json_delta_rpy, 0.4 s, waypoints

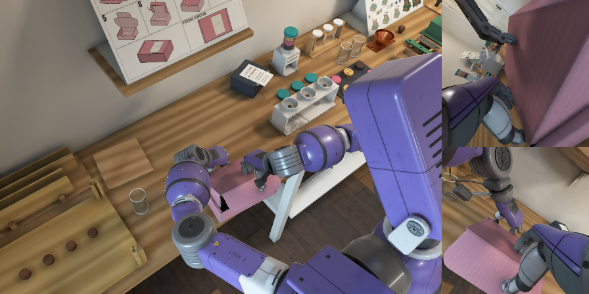R 418 -16 139, -7 1 -100, 99 -10 -7, 61, tips 15 8 124, 21 85 125, 4 84 125, -13 86 122. L 569 26 50, 31 -3 -95, 10 99 0, 51, tips 15 -14 124, 21 -79 125, 4 -80 125, -12 -80 122. Base. Camera 19 439 1121, 46 -37 -81, -61 -79 2

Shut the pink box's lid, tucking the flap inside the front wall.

{"right": {"position": {"x": 2.8, "y": -1.2, "z": -3.9}, "rotation": {"roll": -0.5, "pitch": -3.0, "yaw": -0.5}, "thumb": {"thumb_x": 0.0, "thumb_y": 0.3, "thumb_z": 0.0}, "index": {"index_x": 0.0, "index_y": 0.7, "index_z": 0.0}, "middle": {"middle_x": -0.3, "middle_y": -0.7, "middle_z": 0.5}, "ring": {"ring_x": 0.0, "ring_y": -0.2, "ring_z": -0.1}}, "left": {"position": {"x": -4.1, "y": -3.1, "z": 0.0}, "rotation": {"roll": 0.0, "pitch": 0.0, "yaw": -1.0}, "thumb": {"thumb_x": 0.1, "thumb_y": 0.3, "thumb_z": -0.2}, "middle": {"middle_x": 0.0, "middle_y": -0.4, "middle_z": -0.1}, "ring": {"ring_x": 0.0, "ring_y": -0.1, "ring_z": 0.0}}}
